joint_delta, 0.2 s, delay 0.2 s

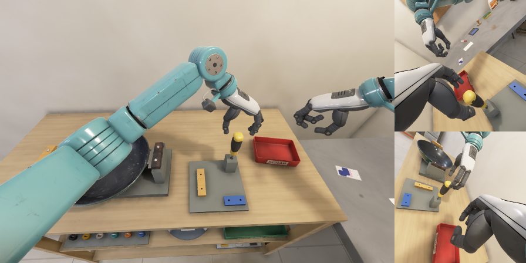R joints 42 69 -17 110 94 -79 -22, 447 -338 254, 0 1 -100, 63 77 1, 6, tips 17 32 106, 18 63 108, 6 43 75. L joints 77 -8 -55 67 72 -81 -28, 476 -148 235, 0 0 -100, 2 100 0, 60, tips 15 -9 124, 24 -85 126, 6 -84 125. Torso joints 319. Base. Head -3 46. Camera 144 -4 576, 70 -4 -72, -5 -100 0

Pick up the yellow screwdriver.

R500500500500500500500499t500499500i500500500m500500500 L503536388496566601491501t500500500m500501500 B500500500
